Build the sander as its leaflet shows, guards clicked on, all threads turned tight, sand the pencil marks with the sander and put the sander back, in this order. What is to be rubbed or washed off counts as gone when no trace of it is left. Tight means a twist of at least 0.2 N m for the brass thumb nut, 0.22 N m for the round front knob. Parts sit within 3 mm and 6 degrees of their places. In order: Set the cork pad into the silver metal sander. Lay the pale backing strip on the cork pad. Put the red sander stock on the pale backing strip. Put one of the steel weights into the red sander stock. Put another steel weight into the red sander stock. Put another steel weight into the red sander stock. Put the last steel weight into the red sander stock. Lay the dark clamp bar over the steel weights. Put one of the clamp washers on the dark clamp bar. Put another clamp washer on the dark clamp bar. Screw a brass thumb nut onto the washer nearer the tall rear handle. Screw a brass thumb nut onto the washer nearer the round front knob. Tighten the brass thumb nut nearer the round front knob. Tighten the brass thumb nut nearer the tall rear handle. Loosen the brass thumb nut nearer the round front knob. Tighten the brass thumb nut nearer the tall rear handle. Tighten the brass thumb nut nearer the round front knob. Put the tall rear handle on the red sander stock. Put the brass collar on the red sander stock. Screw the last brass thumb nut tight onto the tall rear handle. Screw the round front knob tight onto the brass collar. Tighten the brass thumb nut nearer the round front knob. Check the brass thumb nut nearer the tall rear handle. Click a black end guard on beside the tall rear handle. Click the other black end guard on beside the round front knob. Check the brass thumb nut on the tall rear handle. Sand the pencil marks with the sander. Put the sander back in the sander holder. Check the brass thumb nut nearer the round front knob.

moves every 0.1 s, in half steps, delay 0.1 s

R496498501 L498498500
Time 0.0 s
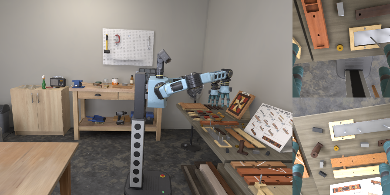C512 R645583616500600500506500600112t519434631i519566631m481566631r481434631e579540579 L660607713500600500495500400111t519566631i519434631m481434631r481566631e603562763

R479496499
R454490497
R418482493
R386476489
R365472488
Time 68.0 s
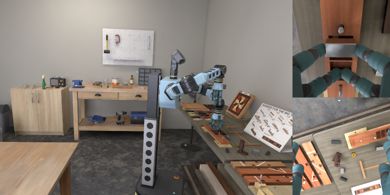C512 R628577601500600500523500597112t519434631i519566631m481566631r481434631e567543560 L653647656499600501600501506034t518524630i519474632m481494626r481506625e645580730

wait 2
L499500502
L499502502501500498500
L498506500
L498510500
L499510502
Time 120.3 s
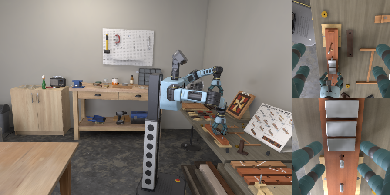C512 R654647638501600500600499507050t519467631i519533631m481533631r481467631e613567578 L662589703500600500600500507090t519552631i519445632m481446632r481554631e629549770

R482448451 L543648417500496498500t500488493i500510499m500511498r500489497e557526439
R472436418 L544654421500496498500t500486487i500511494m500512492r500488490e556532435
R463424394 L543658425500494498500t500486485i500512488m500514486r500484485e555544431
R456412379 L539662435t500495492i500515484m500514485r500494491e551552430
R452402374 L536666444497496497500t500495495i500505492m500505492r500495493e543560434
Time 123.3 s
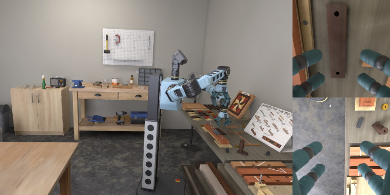C512 R629578588500600500600500507050t519467631i519533631m481533631r481467631e569547547 L676650682500600500599500512044t519530614i519470614m481470614r481530614e645568747

L498464500
L498476500
hold
R498498500
hold
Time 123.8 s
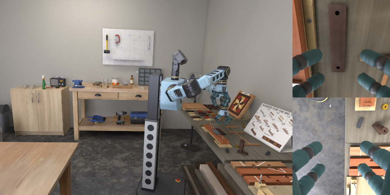C512 R629578588500600500600500507050t519467631i519533631m481533631r481467631e569547547 L676646682500600500599500512044t519530614i519470614m481470614r481530614e645566748

hold
Lt500502502i500498502m500498502r500502502
Lt500510510i500490510m500490510r500510510
Lt500523516i500477516m500477516r500523516
Lt500530514i500469514m500469514r500531514
Lt500525508i500473509m500473508r500527508
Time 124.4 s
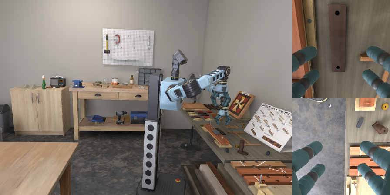C512 R629577588500600500600500507050t519467631i519533631m481533631r481467631e569547547 L676646682500600500599500512084t519551629i519451628m481451629r481549629e645566748

Li500483503
Lt500506500
hold
hold
L503500497505482505500t500488500i500512500m500513500r500487500
L511502493509464510500
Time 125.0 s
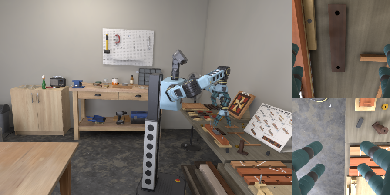C512 R629577588500600500600500507050t519467631i519533631m481533631r481467631e569547547 L676646682500600501599500514111t519564632i519436632m481436631r481564631e645566748

L517506487517438518500t500489500i500511500m500512500r500488500
L525508484521418526500t500490499i500510499m500511499r500489499
L528510481526404529500t500489500i500511500m500512500r500488500e518526407
L530510480526396531500t500489500i500511500m500512500r500488500e514530400
L529510483527394533500t500488500i500511500m500512500r500488500e506536400
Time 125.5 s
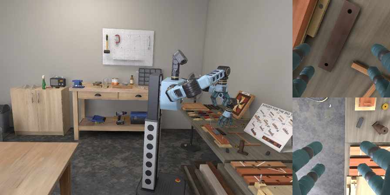C512 R629578588500600500600500507050t519467631i519533631m481533631r481467631e570547547 L681647679480597509577510563075t519545631i519453631m481455631r481545631e648570733

L525508486525394533500t500489500i500511500m500512500r500488500e500542401
L520506491519394536500t500489500i500511500m500511500r500489500e491544414
L514504499515392537500t500495500i500510500m500505500r500495500
L507500504507392537500t500496500i500505500m500505500r500496500
L500496510503392536500i500501500m500502500
